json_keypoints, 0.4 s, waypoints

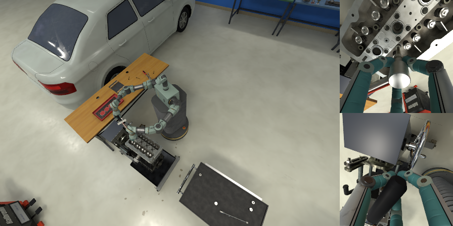R 667 -221 972, 23 3 -97, -97 -3 -24, 5, tips 0 -10 147, 9 5 147, -10 6 148. L 652 190 994, 15 5 -99, -1 100 5, 15, tips 0 21 146, 12 -5 145, -12 -6 145. Base. Camera 569 936 2515, -25 -43 -87, -78 62 -9
{"right": {"points": [639.0, -224.6, 1088.4, 679.4, -220.1, 974.8, 654.8, -220.9, 968.9], "thumb": [0.0, -10.0, 147.0], "index": [9.0, 5.4, 146.8], "middle": [-9.9, 6.0, 147.7]}, "left": {"points": [634.5, 183.8, 1112.2, 651.9, 207.4, 994.5, 652.2, 172.3, 992.8], "thumb": [0.0, 20.8, 145.7], "index": [11.6, -5.0, 145.4], "middle": [-12.0, -5.5, 145.2]}, "base": [0.0, 0.0, 0.000]}

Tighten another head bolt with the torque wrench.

{"right": {"points": [639.4, -225.4, 1081.5, 677.3, -220.8, 967.3, 657.8, -221.4, 962.6], "thumb": [-1.0, -7.8, 145.5], "index": [9.0, 5.3, 146.2], "middle": [-6.9, 1.0, 145.7]}, "left": {"points": [635.0, 185.3, 1104.6, 652.9, 213.2, 987.1, 653.3, 168.0, 985.2], "thumb": [1.0, -14.2, 122.7], "index": [-20.2, 21.1, 111.5], "middle": [13.2, 14.4, 123.2]}, "base": [0.0, -0.1, 0.000]}
